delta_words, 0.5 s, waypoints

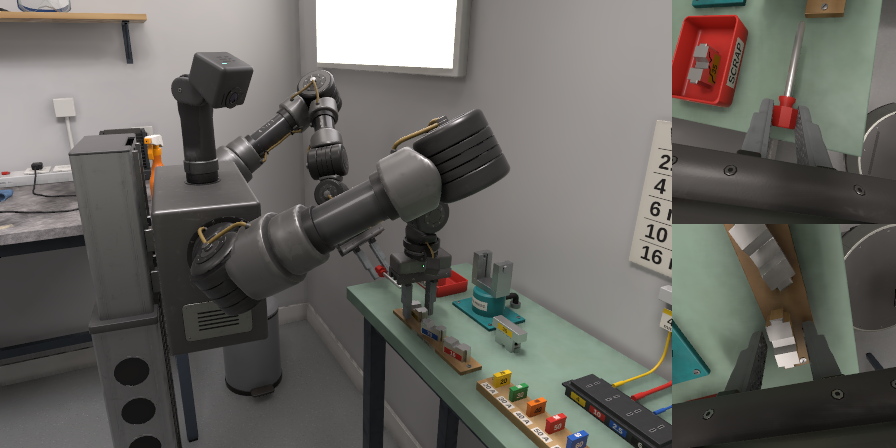R 159 489 877, 0 100 0, -95 0 -30, 37. L 97 477 1038, 52 76 -40, -85 39 -36, 22. Base. Camera 1363, 0 33 94, 100 1 0

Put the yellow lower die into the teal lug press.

R away 1 tipaway 0 close 37 L right 0 tipaway 0 close 22 B500500500
